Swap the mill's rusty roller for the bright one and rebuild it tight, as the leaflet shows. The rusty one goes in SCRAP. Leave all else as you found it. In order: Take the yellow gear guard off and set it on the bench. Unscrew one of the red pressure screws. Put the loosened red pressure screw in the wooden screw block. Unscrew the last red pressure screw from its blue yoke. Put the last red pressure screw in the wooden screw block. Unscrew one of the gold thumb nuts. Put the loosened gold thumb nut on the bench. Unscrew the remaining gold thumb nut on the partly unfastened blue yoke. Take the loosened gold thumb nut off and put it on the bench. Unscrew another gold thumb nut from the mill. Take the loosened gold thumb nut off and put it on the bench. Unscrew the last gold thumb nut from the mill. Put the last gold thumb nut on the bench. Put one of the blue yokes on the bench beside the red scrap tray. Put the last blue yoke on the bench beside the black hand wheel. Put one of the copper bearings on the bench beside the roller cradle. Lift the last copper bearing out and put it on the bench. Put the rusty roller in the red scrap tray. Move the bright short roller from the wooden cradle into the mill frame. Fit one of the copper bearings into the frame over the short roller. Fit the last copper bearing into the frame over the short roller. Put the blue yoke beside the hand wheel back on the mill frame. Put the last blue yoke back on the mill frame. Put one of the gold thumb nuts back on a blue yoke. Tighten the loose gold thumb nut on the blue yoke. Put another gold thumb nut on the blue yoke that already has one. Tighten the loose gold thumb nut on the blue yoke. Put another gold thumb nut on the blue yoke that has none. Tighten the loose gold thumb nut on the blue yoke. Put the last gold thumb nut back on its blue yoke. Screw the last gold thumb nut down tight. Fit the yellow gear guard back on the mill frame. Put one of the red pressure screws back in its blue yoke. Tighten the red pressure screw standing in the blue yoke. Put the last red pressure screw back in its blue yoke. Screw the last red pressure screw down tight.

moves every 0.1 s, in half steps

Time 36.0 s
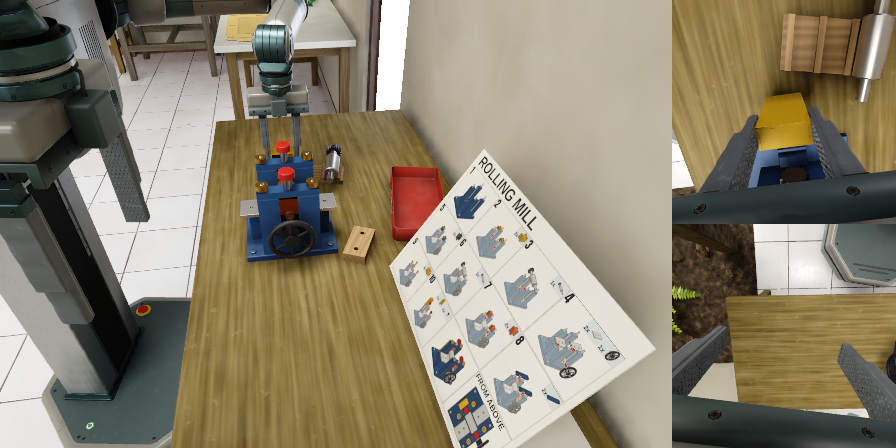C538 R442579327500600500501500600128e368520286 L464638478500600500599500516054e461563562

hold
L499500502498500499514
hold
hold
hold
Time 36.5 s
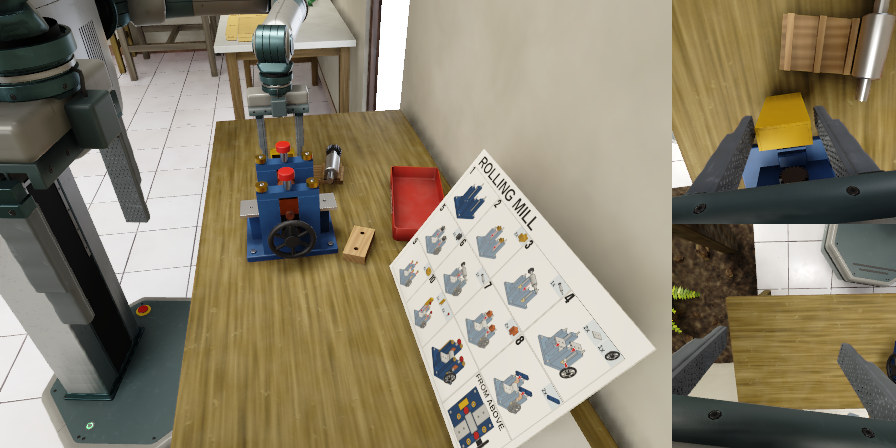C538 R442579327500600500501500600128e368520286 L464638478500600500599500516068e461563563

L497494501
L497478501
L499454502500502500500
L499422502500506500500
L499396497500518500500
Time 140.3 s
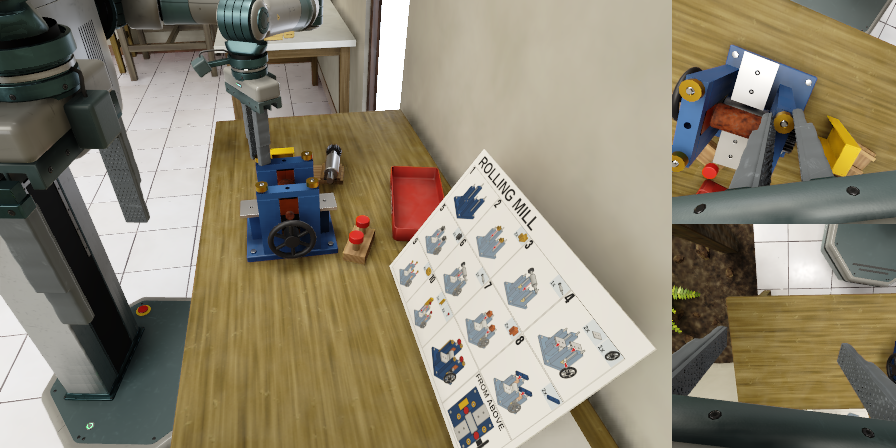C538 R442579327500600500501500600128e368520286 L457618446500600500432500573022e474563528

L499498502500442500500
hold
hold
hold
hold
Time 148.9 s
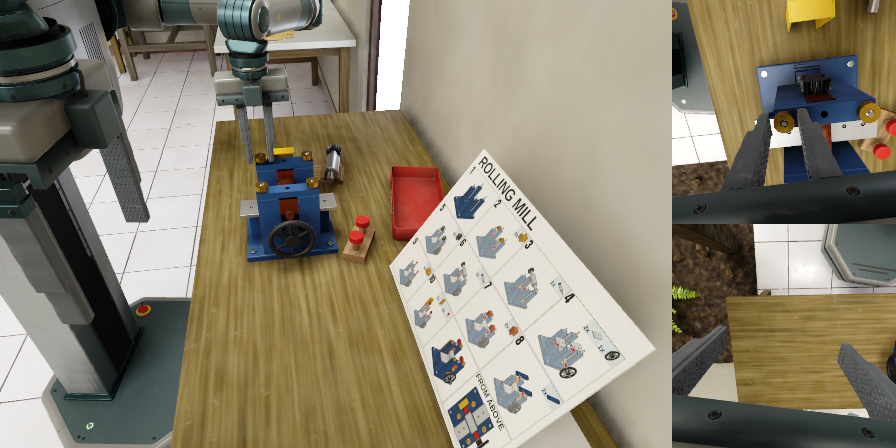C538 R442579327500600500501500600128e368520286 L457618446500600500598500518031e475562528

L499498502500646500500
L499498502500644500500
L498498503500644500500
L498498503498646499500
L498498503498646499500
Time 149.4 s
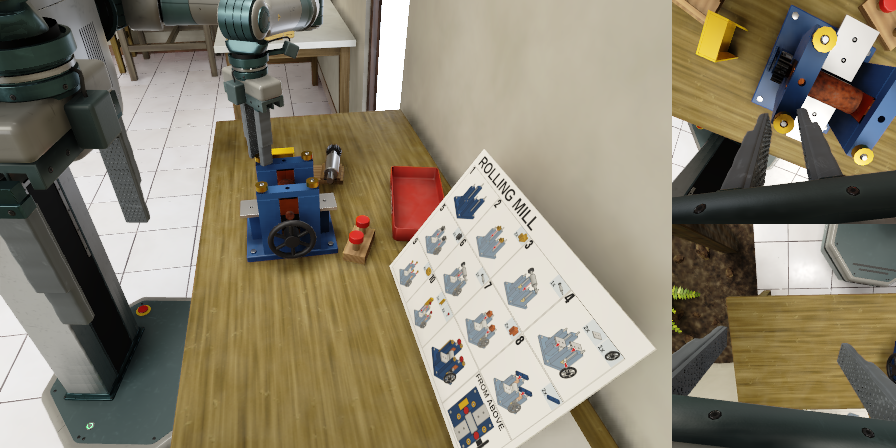C538 R442579327500600500501500600128e368520286 L457618446500600500559500419031e475563528

L499498502500646500500
L497500501500646500500
L497500501500646500500e500494496
L497500501500646500500
L498498503500646500500
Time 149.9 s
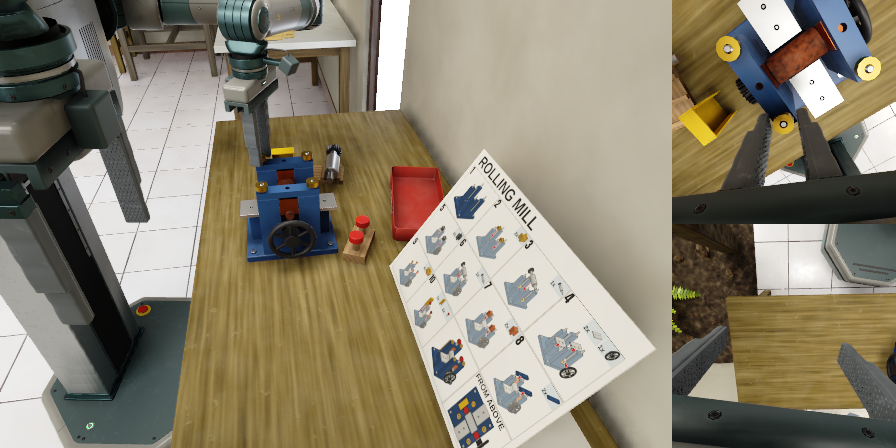C538 R442579327500600500501500600128e368520286 L457618445500600500461500408031e475562528

L498498503500646500500
L499498502500644500500
L499498502500640500500
L497498501500616500500
L497498501499586502500
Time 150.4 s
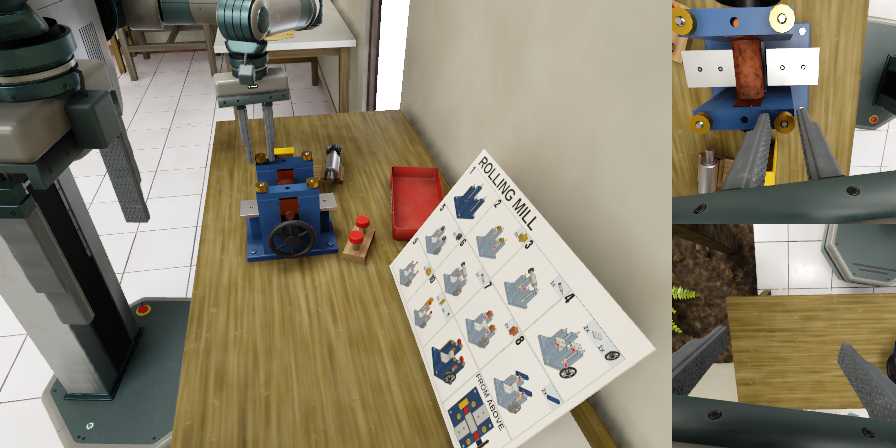C538 R442579327500600500501500600128e368520286 L457618446500600501402500479031e475562527

L496498502499550502500
hold
L498498503
L499498502498502499487
hold
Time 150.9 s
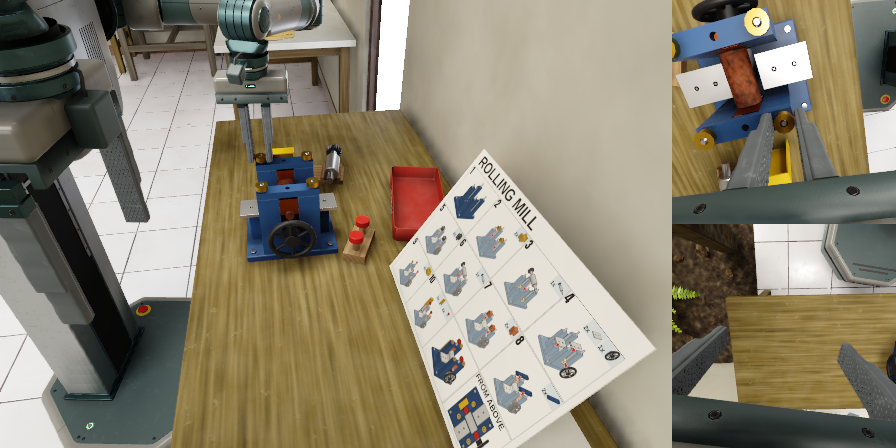C538 R442579327500600500501500600128e368520286 L457618446500600500400500494022e475562528

hold
hold
L499498502500492500500
L499498502500452500494
L499498502500408500500
L499498502501372498500
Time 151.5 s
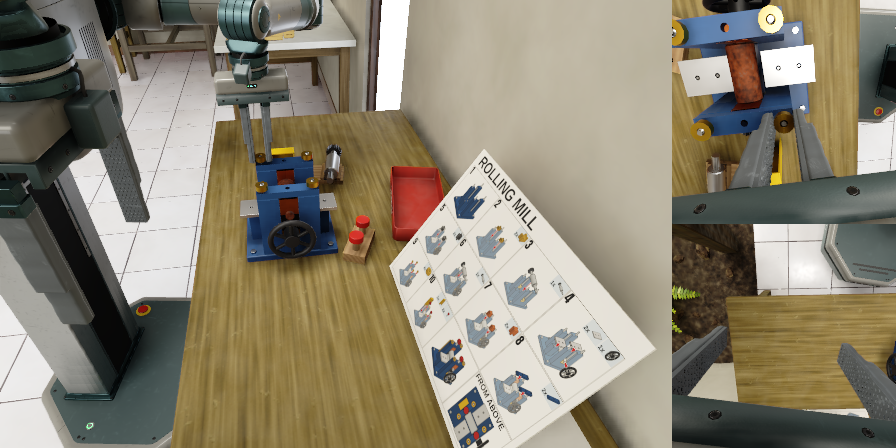C538 R442579327500600500501500600128e368520286 L457618446500600500402500482022e474562528

L499498502501358498500
L499498502500354500500
L499498502500352500500
L499498502500352500500
L499498502500352500500
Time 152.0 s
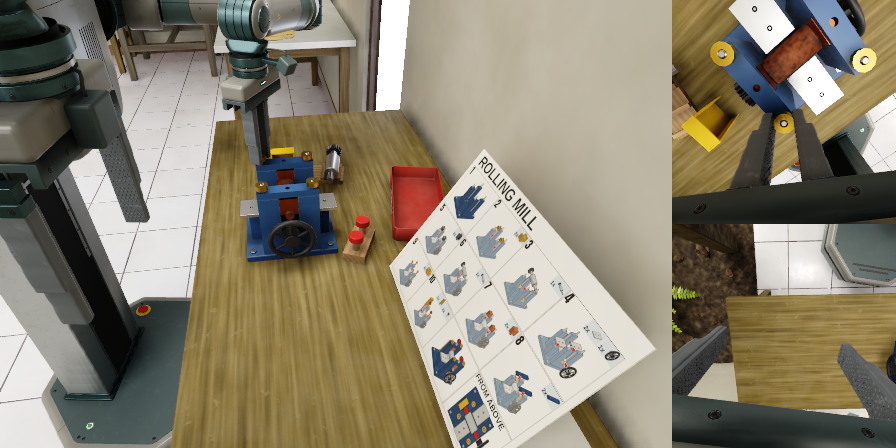C538 R442579327500600500501500600128e368520286 L457618446500600500472500404022e474562528

L499498502500352500500
L499498502500352500500
L499498502500352500500
L499498502500352500500
L499498502500352500500
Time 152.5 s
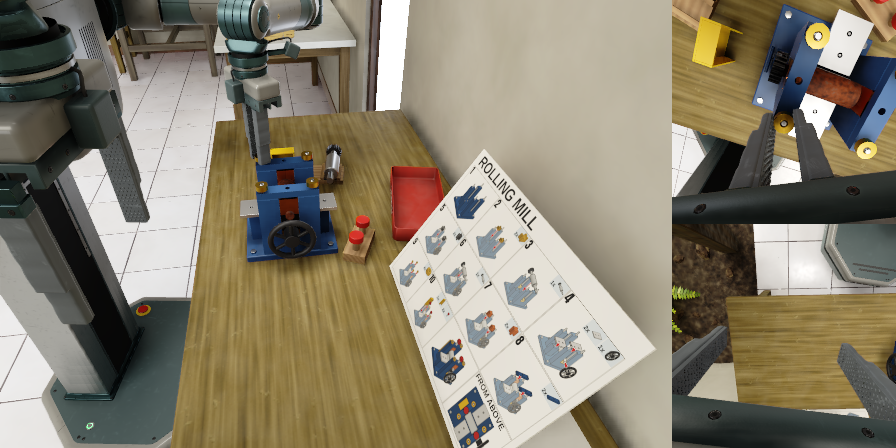C538 R442579327500600500501500600128e368520286 L457618446500600500561500420022e474562528

L499498502500352500500
L499498502500352500500
L499498502500352500500
L499498502500352500500
L499498502500352500500
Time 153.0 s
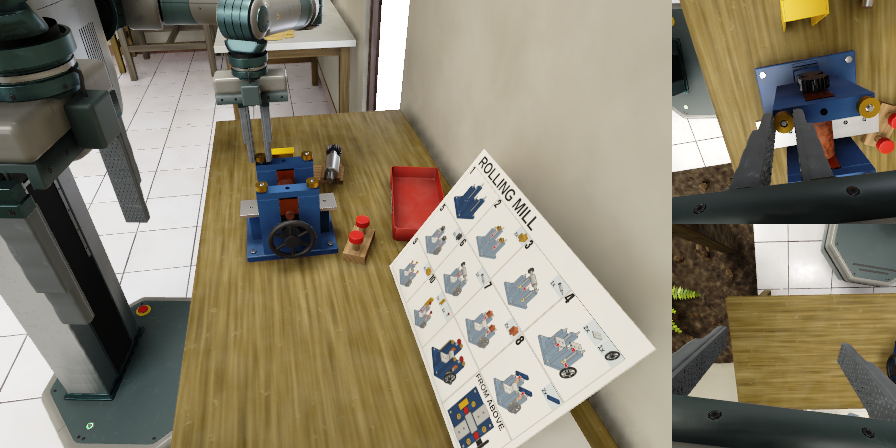C538 R442579327500600500501500600128e368520286 L457618446500600500597500523022e475562528

L499498502500352500500
L499498502500352500500
L499498502500352500500
L499496502500352500500
L499496502500352500500
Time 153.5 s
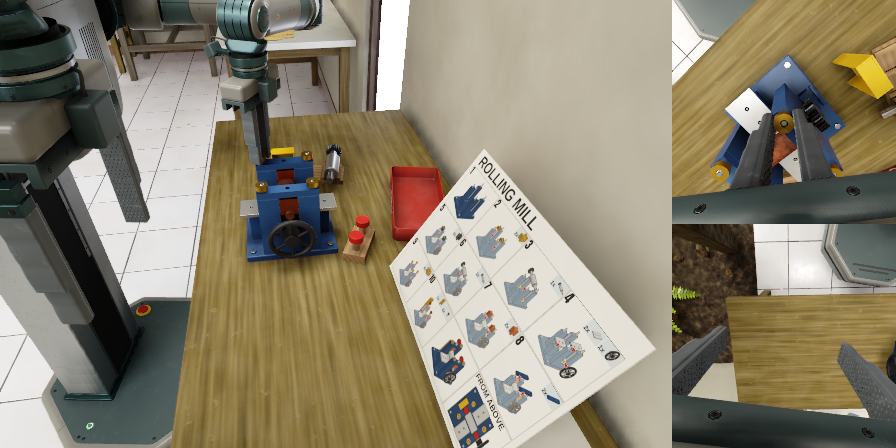C538 R442579327500600500501500600128e368520286 L457618446500600500529500596022e475562528

L499494502498352499500
L499494502498352499500
L499492502498358499500
L499492502500398500500
L499492502500442500500
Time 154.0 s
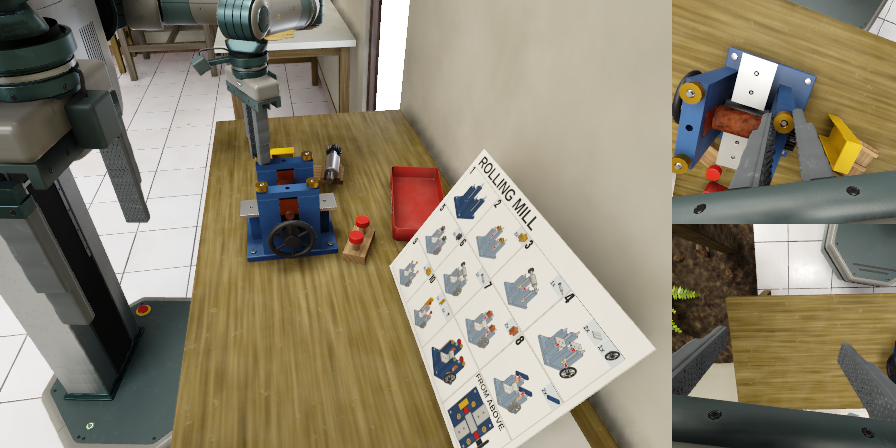C538 R442579327500600500501500600128e368520286 L457618446500600500436500577022e475562528

hold
hold
hold
hold
L499494502498546499510e499492497
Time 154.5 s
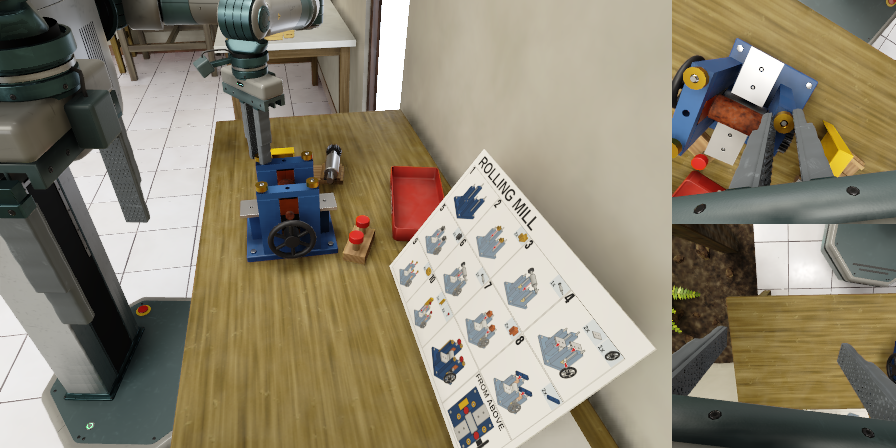C538 R442579327500600500501500600128e368520286 L457618446500600500429500571022e475562528

L499496502498592499509
L499498502500630500500
L496504502500642500500
L496502502500646500500
L496500502500646500500
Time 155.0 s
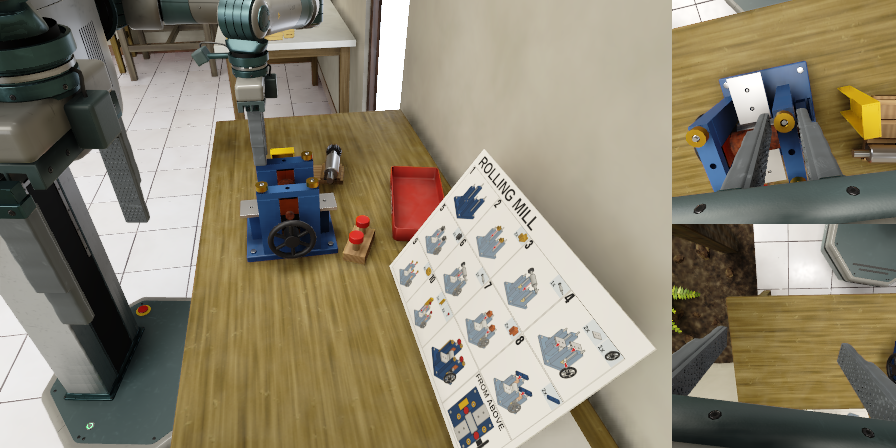C538 R442579327500600500501500600128e368520286 L457618446500600500501500600031e475562528

L496498502500646500500
L497500501500646500500
L499500502500646500500
L499500502500646500500
L498498503500646500500
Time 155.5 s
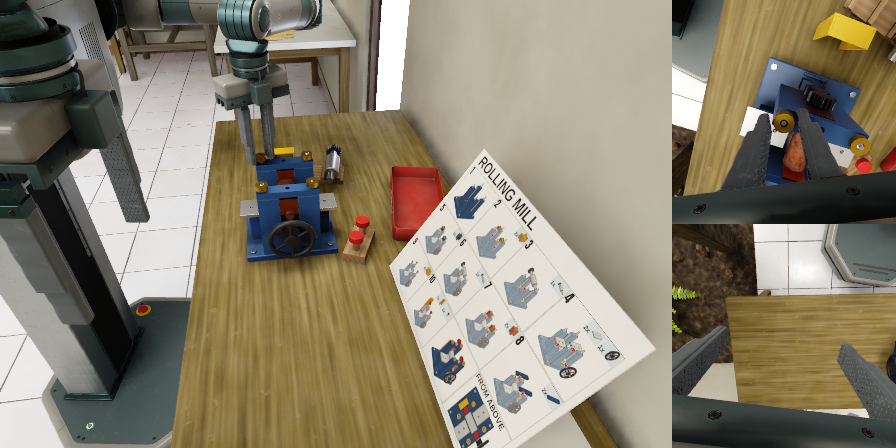C538 R442579327500600500501500600128e368520286 L457618445500600500586500551031e475562528

L496498502500646500500
L496498502498646499500
L497498501498646499500
L499498502498646499500
L499498502500646500500
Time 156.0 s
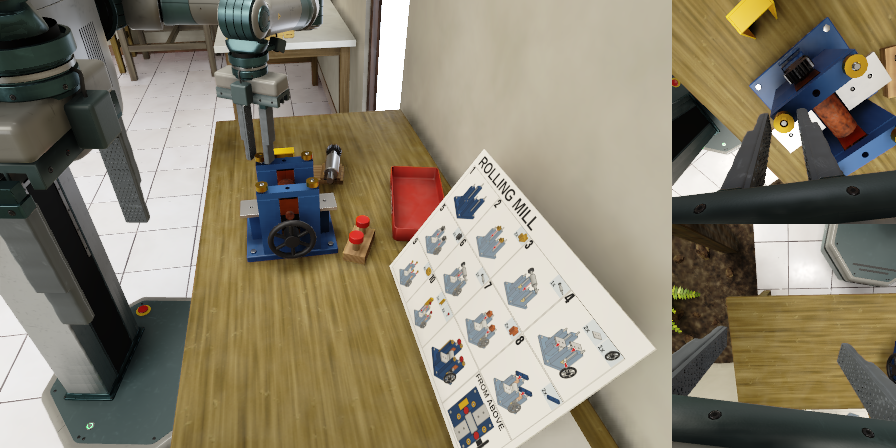C538 R442579327500600500501500600128e368520286 L457618445500600500588500452031e474563528

L499498502501644498500
L499498502500644500500
L498498503500646500500
L498498503500646500500e500494500
L496500502498646499500
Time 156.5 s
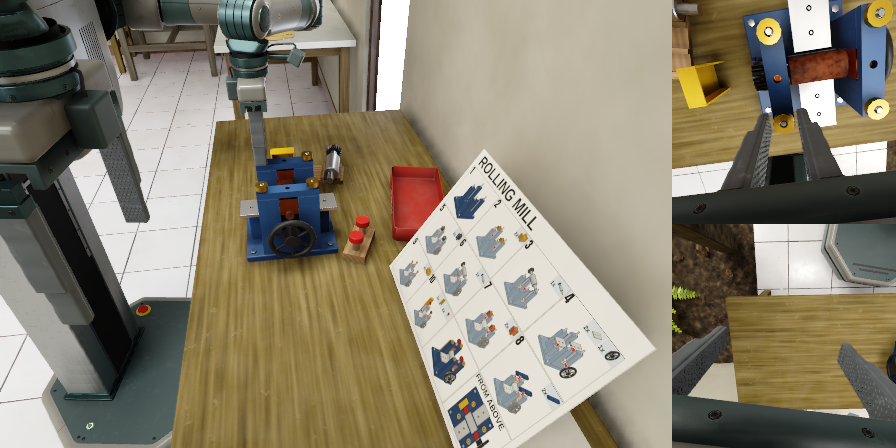C538 R442579327500600500501500600128e368520286 L457618446499600500515501401031e475563528

L497500501498646499500
L497500501500646500500
L499498502500646500500
L499498502500646500500
L498498503500640500500
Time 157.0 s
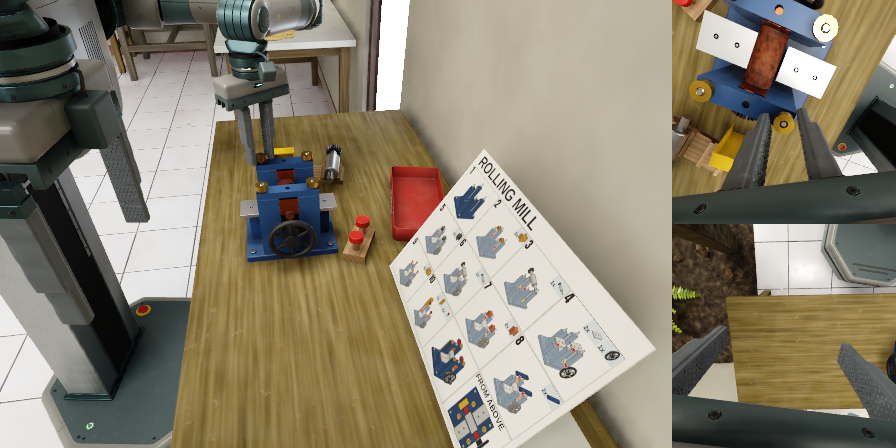C538 R442579327500600500501500600128e368520286 L457618445500600500423500436031e475562527

L498498503500616500500
L498498503500584500500
L499498502500550500500
hold
L497498501
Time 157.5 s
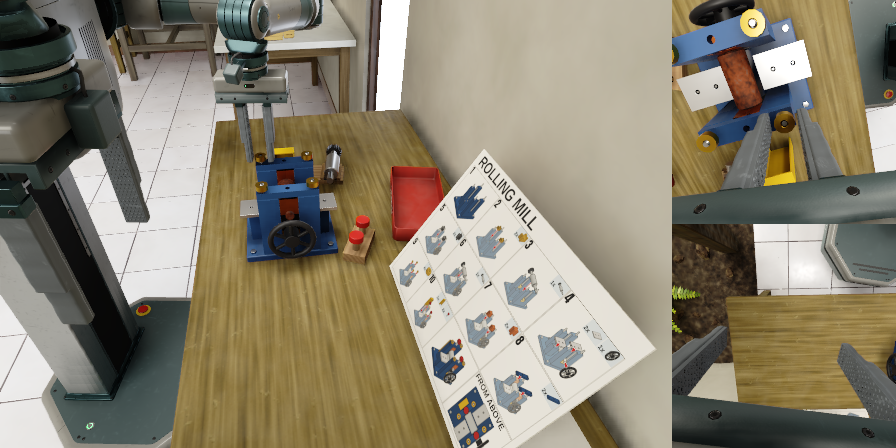C538 R442579327500600500501500600128e368520286 L457618446500600501400500500031e475562528

L497498501500500500487
hold
hold
hold
L499498502498492499494
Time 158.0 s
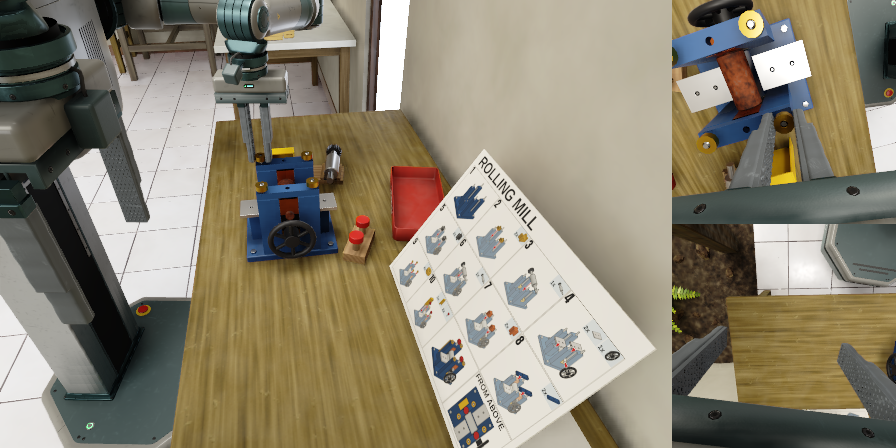C538 R442579327500600500501500600128e368520286 L457618446500600501400500500022e475562527

L499498502498454499500
L499498502498410499500
L499498502500374500500
L499498502500358500500
L499498502500354500500
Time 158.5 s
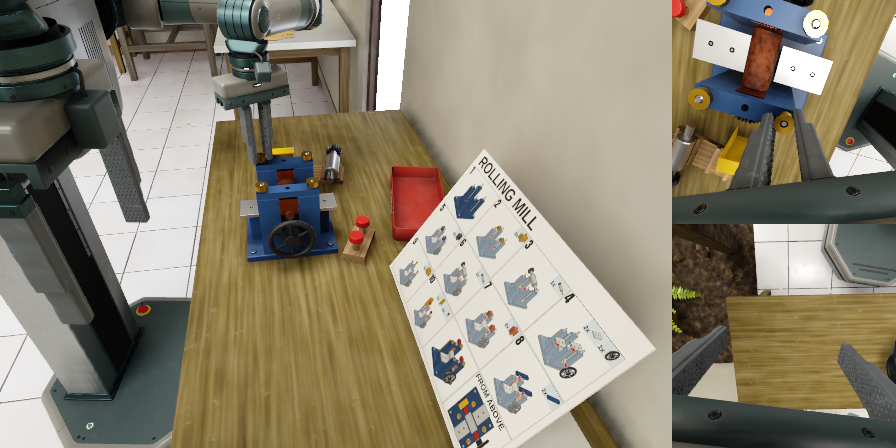C538 R442579327500600500501500600128e368520286 L457618446500600500423500436022e475562527

L499498502498352499500
L499498502500352500500
L499498502500352500500
L499498502500352500500
L499498502501352498500
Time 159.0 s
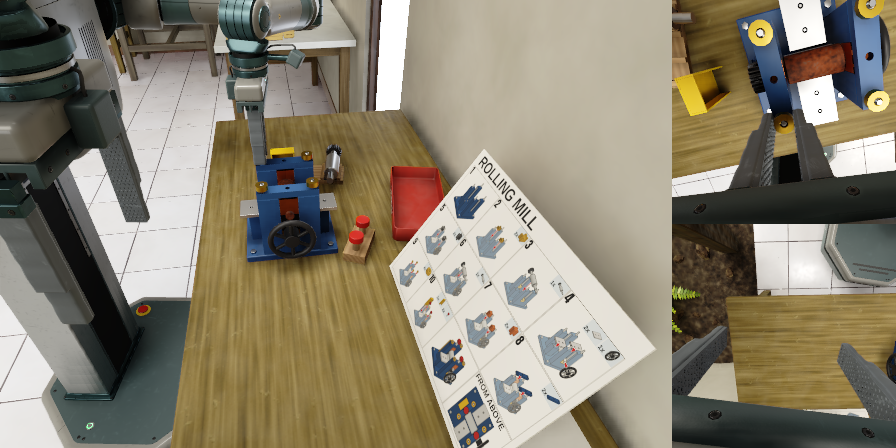C538 R442579327500600500501500600128e368520286 L457618446499600500517500401022e474562528

L499498502501352498500
L499498502501352498500
L499498502500352500500
L499498502500352500500
L499498502500352500500
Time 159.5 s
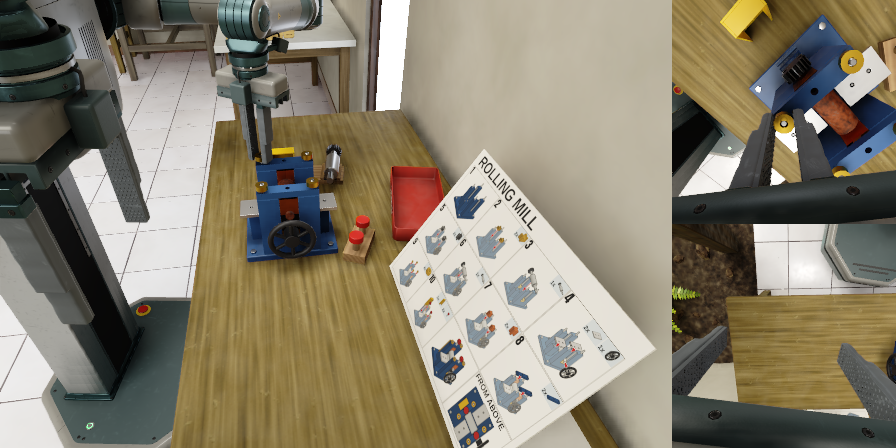C538 R442579327500600500501500600128e368520286 L457618446500600500594500465022e474563528

L499498502500352500500e500494500
L499498502500352500500
L499498502500352500500
L499498502500352500500
L499498502500352500500
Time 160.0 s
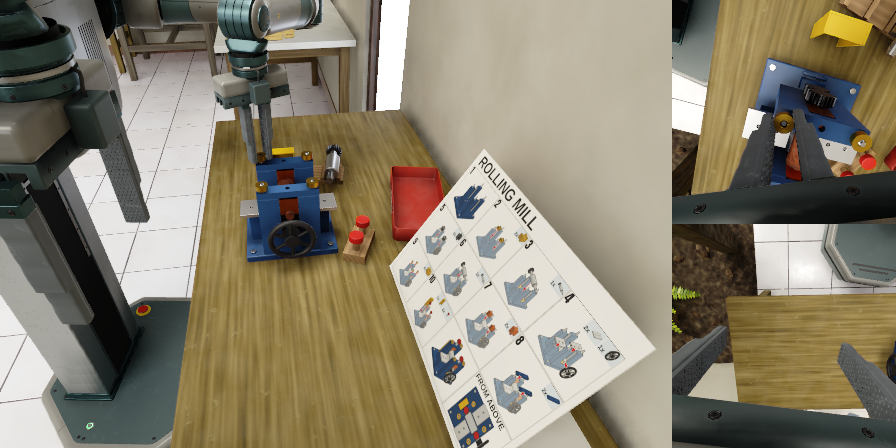C538 R442579327500600500501500600128e368520286 L457618446500600500584500555022e474562528

L499496502500352500500
L499496502500352500500
L499494502500352500500
L499494502500352500500
L499492502500352500500
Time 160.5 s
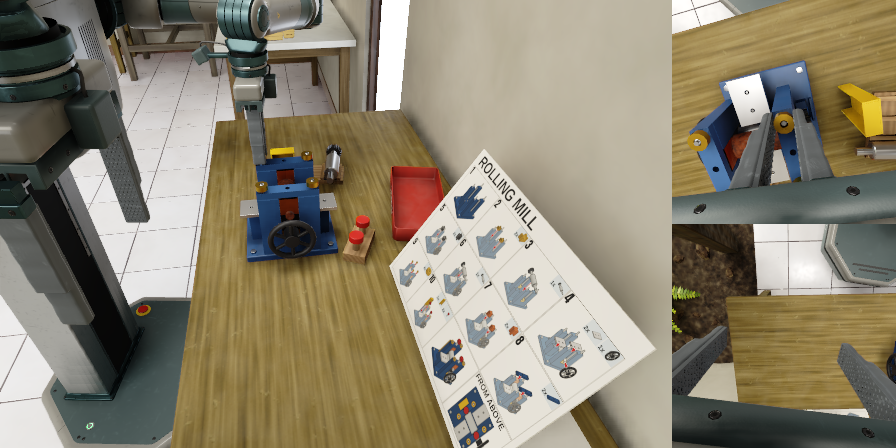C538 R442579327500600500501500600128e368520286 L457618446500600500484500599022e474562528

L499492502500358500500
L499492502500398500500
L499492502500442500500
hold
hold
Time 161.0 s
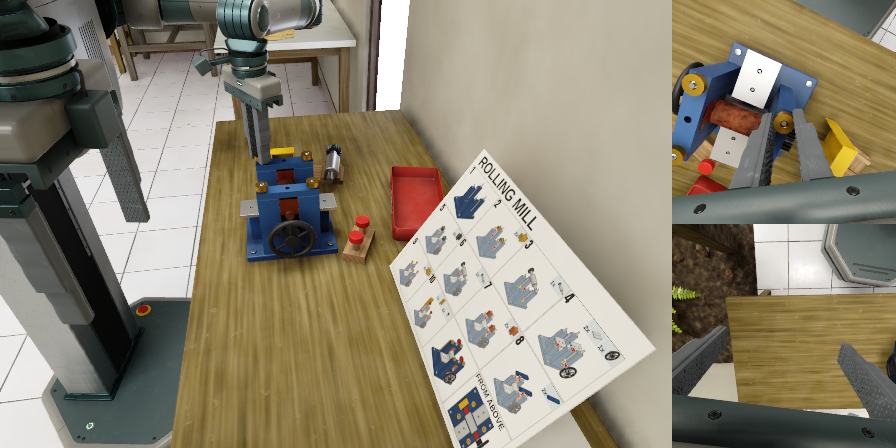C538 R442579327500600500501500600128e368520286 L457618446500600500434500575022e474562528

hold
hold
L499494502500542500510
L499496502500584500509
L498498503500618500500
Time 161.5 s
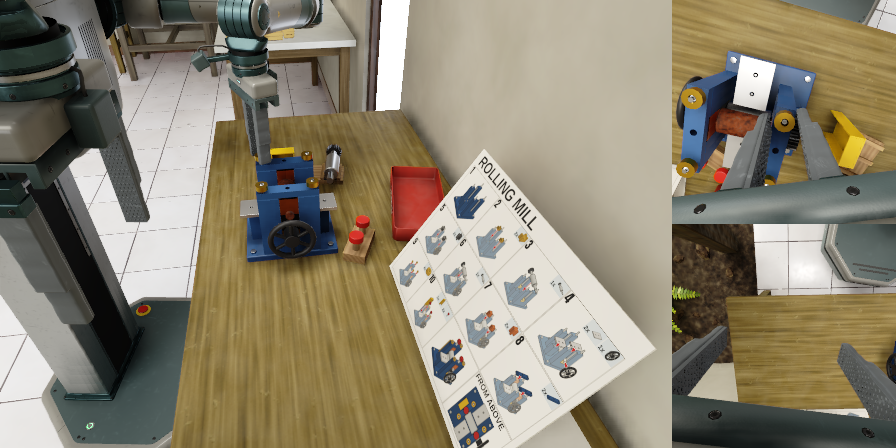C538 R442579327500600500501500600128e368520286 L458617445500600500455500589031e474561528

L496504502500630500500
L496502502500632500500
L497500501500632500500
L499498502500632500500
L499498502500632500500
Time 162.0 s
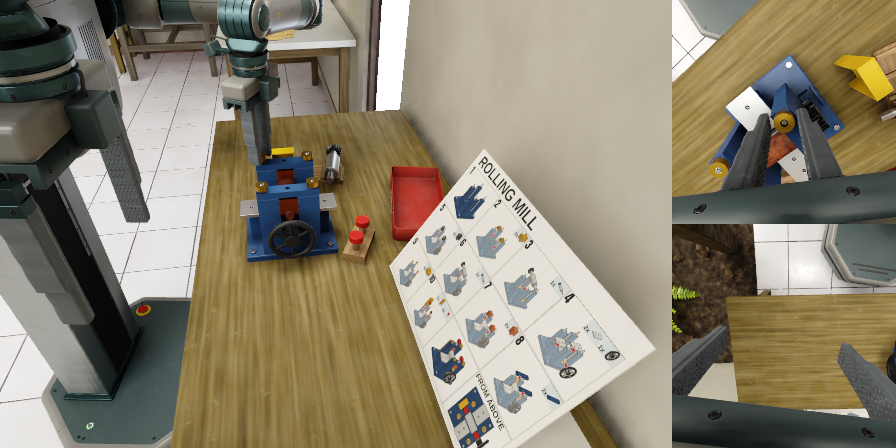C538 R442579327500600500501500600128e368520286 L457618445500600500536500593031e474562528

L498500503500634500500
L496500502500634500500
L496500502500632500500
L497498501498632499500
L499498502498632499500
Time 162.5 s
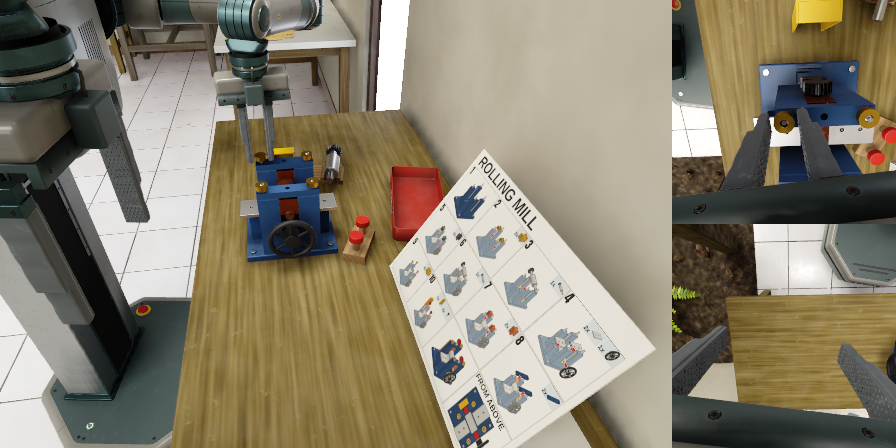C538 R442579327500600500501500600128e368520286 L457618446499600500597500526031e474562528

L499498502498632499500
L498498503500632500500
L498498503501628498500
L497498501501608498500
L497498501500580500500
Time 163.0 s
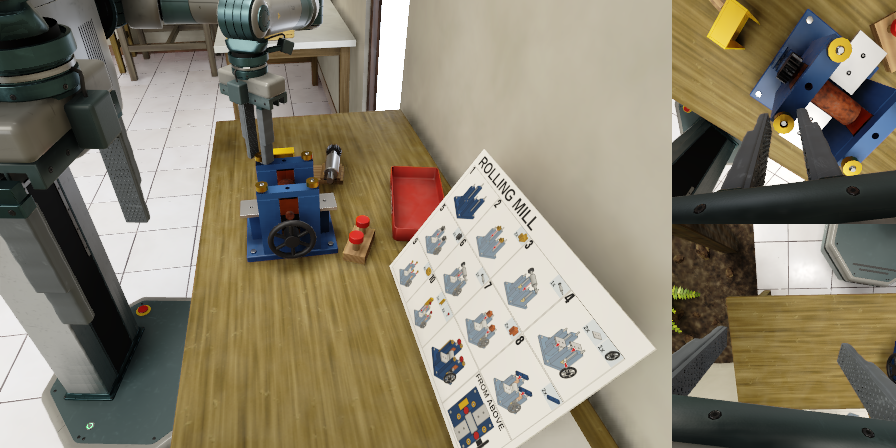C538 R442579327500600500501500600128e368520286 L457618446500600500580500440031e474562528

L497498501500548500500
hold
hold
L498498503498502499481
hold
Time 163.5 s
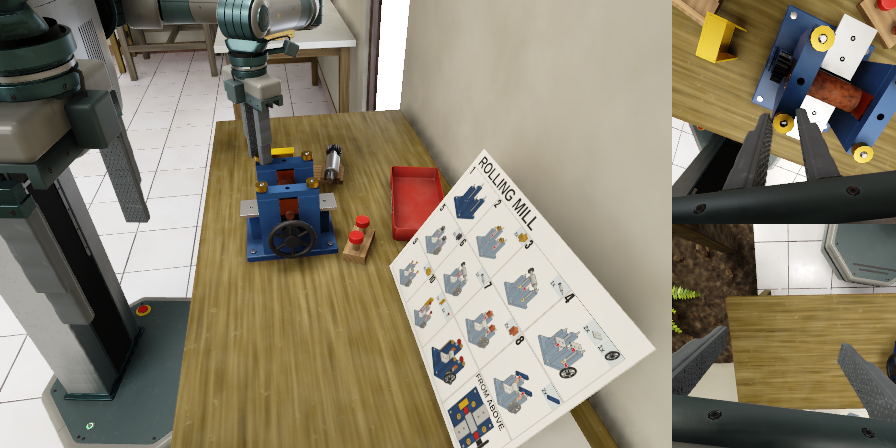C538 R442579327500600500501500600128e368520286 L457618445500600500565500424029e474562528

hold
L499498502500498500500
L499498502500492500500
L499498502500460500500
L499498502500422500500
L499498502500390500500
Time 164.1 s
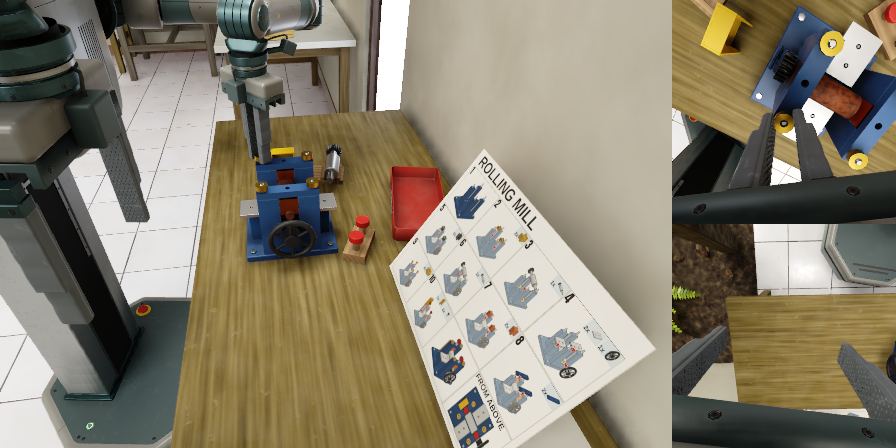C538 R442579327500600500501500600128e368520286 L457618446500600500578500437022e474562528

L499498502500378500500e501494503
L499498502500374500500
L499498502500372500500
L499498502500372500500
L499498502500372500500
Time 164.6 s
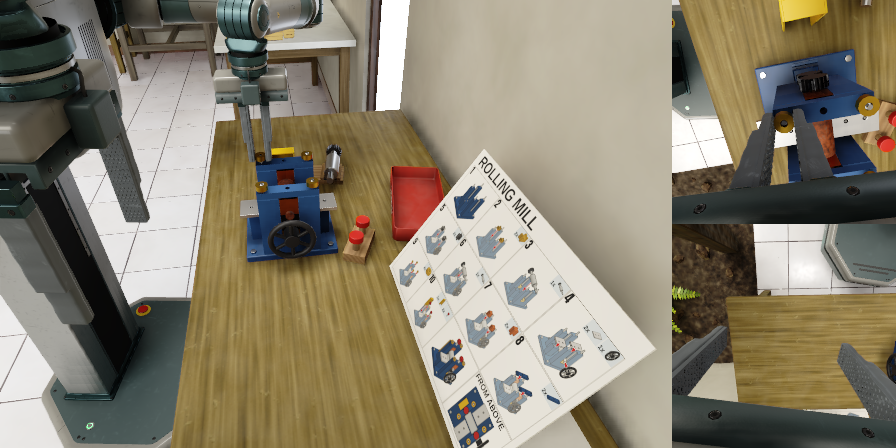C538 R442579327500600500501500600128e368520286 L457618446500600500598500520022e474561528

L498498503500374500500
L496496502500374500500
L496496502500374500500
L497494501500372500500
L499494502500372500500
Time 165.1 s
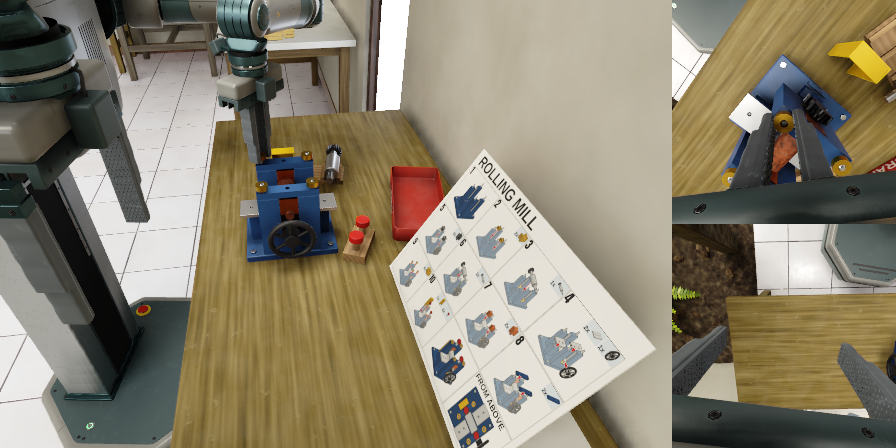C538 R442579327500600500501500600128e368520286 L457617446500600500546500589022e475561528

L499494502500378500500
L499496502500412500500
hold
hold
hold
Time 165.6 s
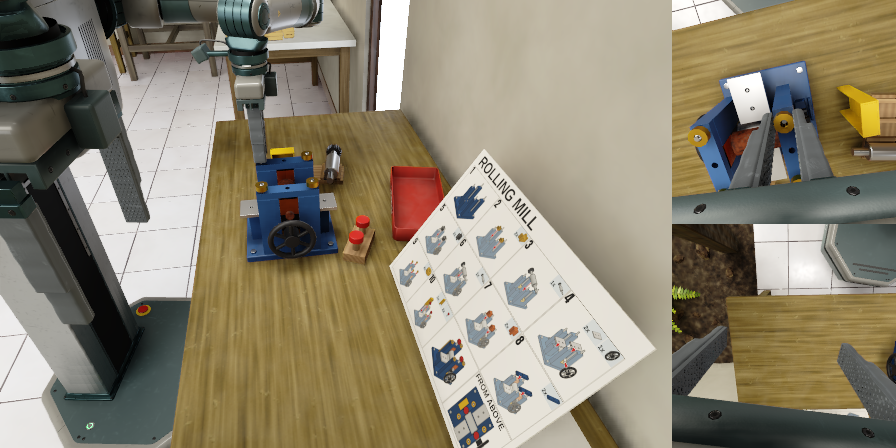C538 R442579327500600500501500600128e368520286 L458617445500600500491500600022e475561528

hold
hold
L496492502
L496484502
L496476502
L499470502
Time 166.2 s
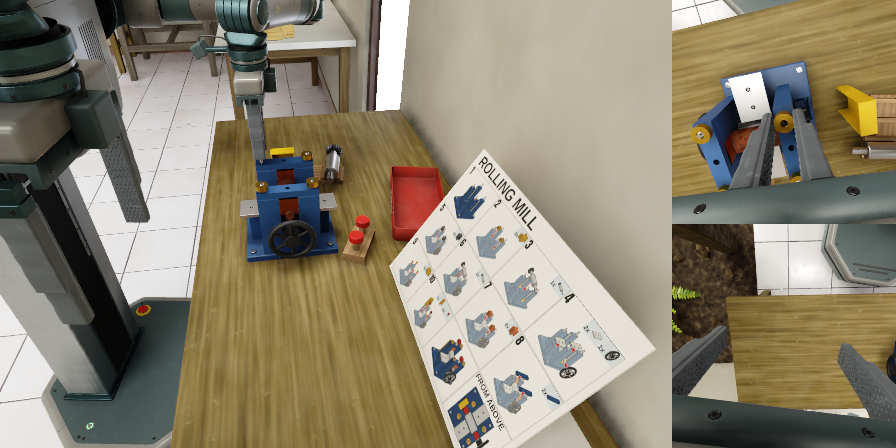C538 R442579327500600500501500600128e368520286 L457614446500600500491500600022e475560527

L499460502
Re502498501 L498452503500506500500e501458503
L491460511498538499500e497438514
L483476522500576500500e495454520
L475504532500612500500e494488527
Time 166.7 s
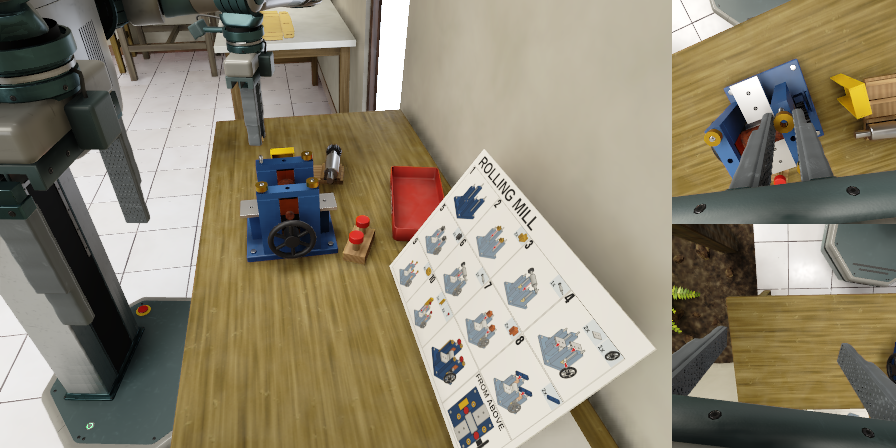C538 R442579327500600500501500600128e368520286 L456608447500600500515500599022e474551529

L473526535500630500500
L472544537500638500500
L472552537500640500500
L469560538502642501500
L469562538500642500500
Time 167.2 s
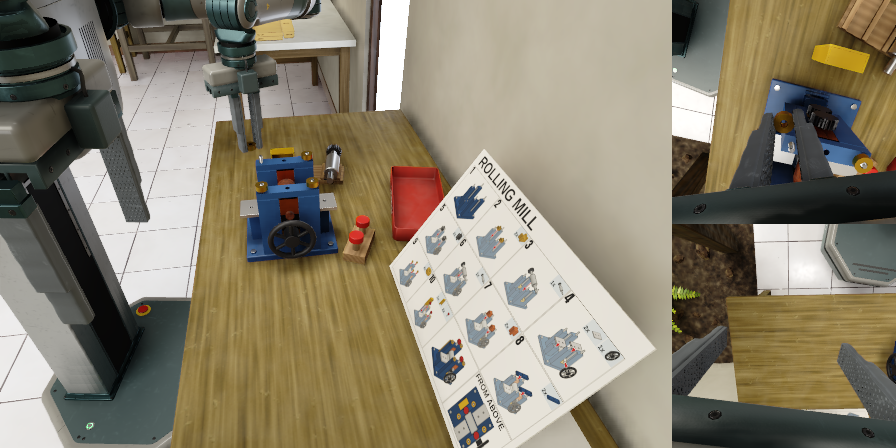C538 R442579327500600500501500600128e368520286 L451616454500600500585500552022e473558535

L469568538500644500500
L471572539500644500500
L471576539500644500500
L471580539500642500500
L472588537500642500500
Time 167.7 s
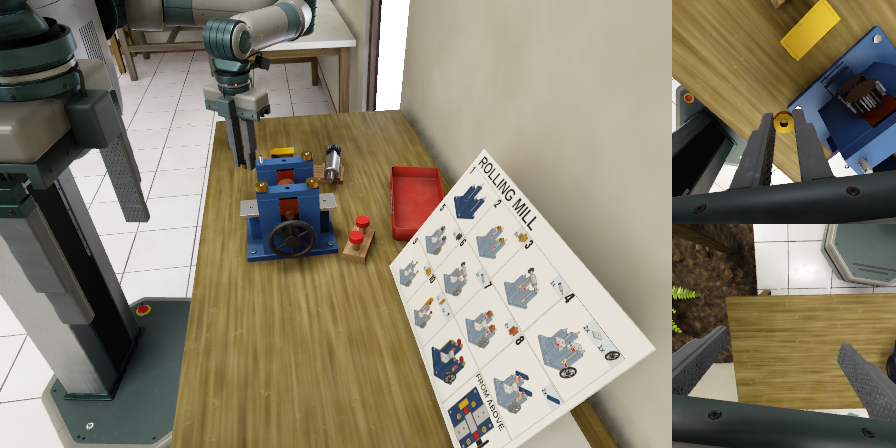C538 R442579327500600500501500600128e368520286 L445633462500600500584500446022e470569542

L472594537500640500500
L474602533500630500500
L476604530500612500500
L484592521498578499500
L490574513498544499500
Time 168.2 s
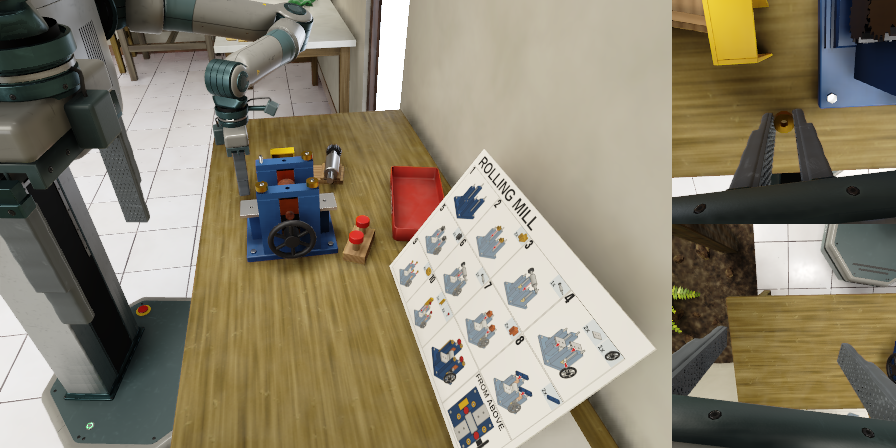C538 R442579327500600500501500600128e368520286 L441653467500600500521500402022e466580548

L494554506498520499500
L496540502
L497526501500502500500
hold
hold
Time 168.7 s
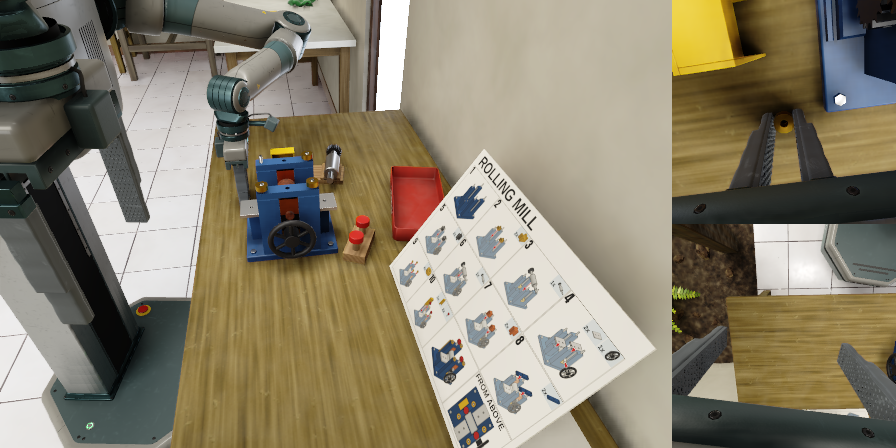C538 R442579327500600500501500600128e368520286 L440660468500600500515500401022e464585549

L499500502
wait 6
L499498502500500500511
hold
hold
hold
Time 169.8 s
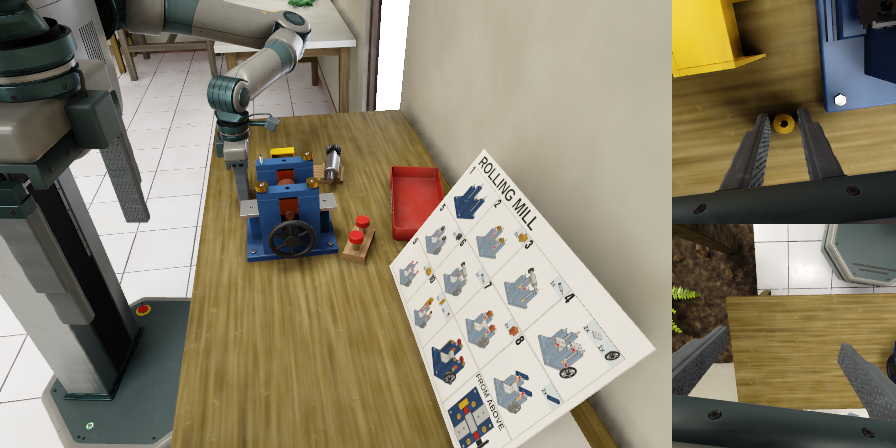C538 R442579327500600500501500600128e368520286 L440660468500600500515500401033e464585549

L499492502
L499474502
L500446500
L503412499500504500500
L509386496500510500500
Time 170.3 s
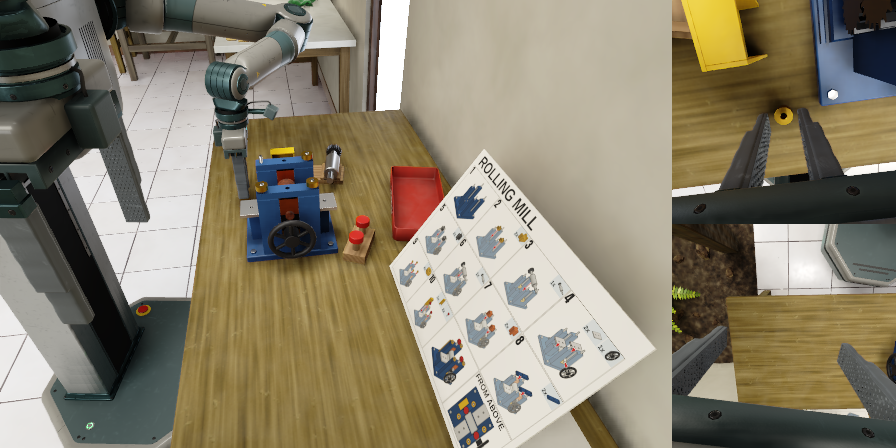C538 R442579327500600500501500600128e368520286 L441651468500600500515500401033e465581548

L521366491500520500500
L533360487500530500500
L544360479500540500500
L557366473500550500500
L569374468500560500500
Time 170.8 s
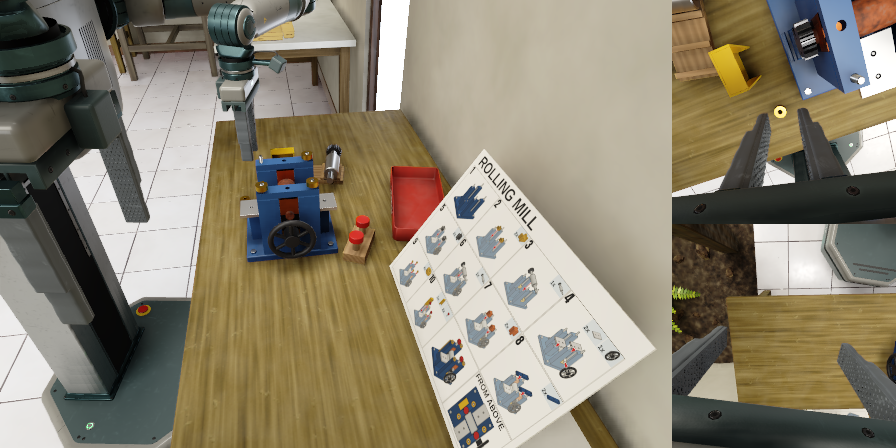C538 R442579327500600500501500600128e368520286 L448626464500600500494500400033e469559546

L581384463500570500500
L593396459500580500500
L604412451500590500500
L616436447500600500500
L612470449500598500500
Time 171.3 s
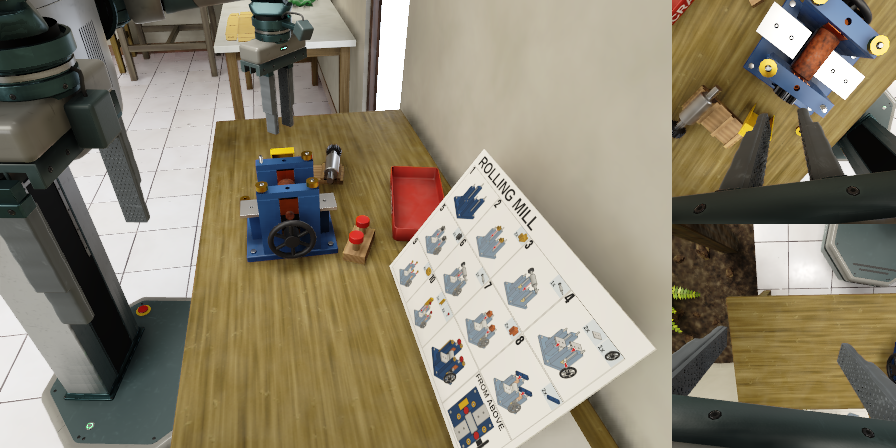C538 R442579327500600500501500600128e368520286 L468605455499600500441500419033e471546539

L592520460498580499500
L561556475498554499500
L532572488499530497500
L511566497
L502554501
